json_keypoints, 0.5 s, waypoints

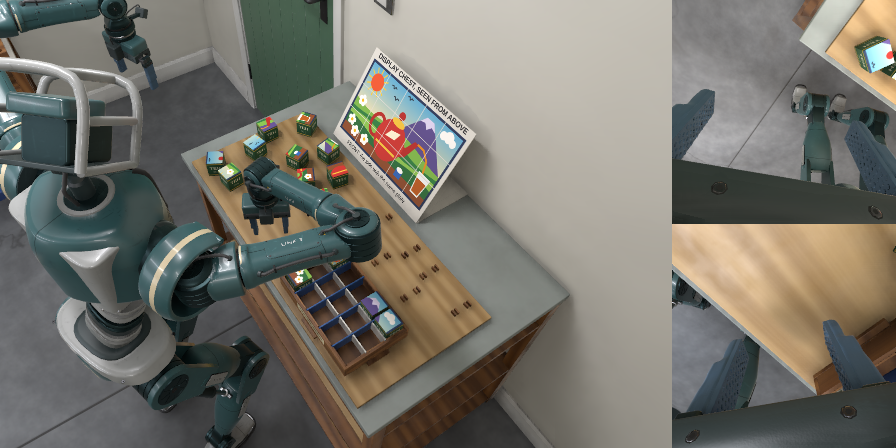R 339 -132 904, 0 -1 -100, 64 -77 1, 64. L 414 358 1104, 0 0 -100, 0 -100 0, 110. Base. Camera -205 -732 2011, 48 35 -81, 59 -81 0
{"right": {"points": [338.2, -131.6, 1023.6, 311.9, -99.8, 903.3, 365.2, -164.6, 903.8]}, "left": {"points": [413.5, 357.9, 1224.3, 413.6, 292.9, 1104.3, 413.5, 422.9, 1104.3]}, "base": [0.0, 0.0, 0.000]}

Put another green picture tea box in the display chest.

{"right": {"points": [338.3, -131.5, 1023.6, 312.0, -99.8, 903.3, 365.2, -164.6, 903.8]}, "left": {"points": [413.6, 358.2, 1224.2, 413.6, 293.1, 1104.2, 413.6, 423.1, 1104.2]}, "base": [11.4, 30.0, 0.000]}
